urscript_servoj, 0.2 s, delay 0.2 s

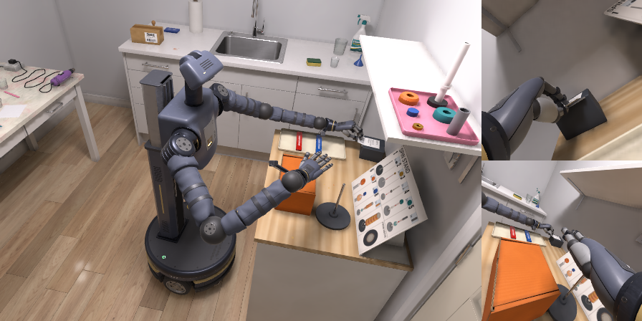R joints 59 44 -39 100 100 -58 -19, 561 -97 218, 10 52 -85, 44 74 50, 28, tips 56 104 74, 27 143 97, 4 150 106, -18 145 97, -40 123 85. L joints 50 41 -39 48 -1 11 55, 802 442 85, 82 -6 -57, -57 4 -82, 0, tips 15 -42 124, 24 -54 125, 7 -54 126, -10 -40 60, -21 -40 54. Torso joints 557. Base. Camera 509 -1111 1079, -17 75 -64, 96 26 6
servoj([1.0211, 0.7681, -0.6827, 1.7433, 1.7525, -1.0095, -0.3276]) # right
rq_move(182) # right
set_thumb([0.056, 0.104, 0.074]) # right
set_index([0.027, 0.143, 0.097]) # right
set_middle([0.004, 0.150, 0.106]) # right
set_ring([-0.018, 0.145, 0.097]) # right
set_little([-0.040, 0.123, 0.085]) # right
servoj([0.8792, 0.7108, -0.6785, 0.8334, -0.0194, 0.1991, 0.9591]) # left
rq_move(255) # left
set_thumb([0.015, -0.042, 0.124]) # left
set_index([0.024, -0.054, 0.125]) # left
set_middle([0.007, -0.054, 0.126]) # left
set_ring([-0.010, -0.040, 0.060]) # left
set_little([-0.021, -0.040, 0.054]) # left
set_torso([0.557])
set_base([0.000, 0.000, 0.0000])

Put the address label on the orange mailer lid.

servoj([1.0407, 0.7548, -0.6857, 1.6508, 1.8420, -1.1636, -0.5251]) # right
set_middle([0.004, 0.153, 0.102]) # right
servoj([0.8823, 0.8069, -0.7316, 0.9912, 0.0075, 0.0996, 1.0229]) # left
rq_move(254) # left
set_thumb([0.016, -0.054, 0.119]) # left
set_index([0.022, -0.047, 0.123]) # left
set_middle([0.005, -0.046, 0.121]) # left
set_ring([-0.010, -0.041, 0.057]) # left
set_little([-0.021, -0.041, 0.052]) # left
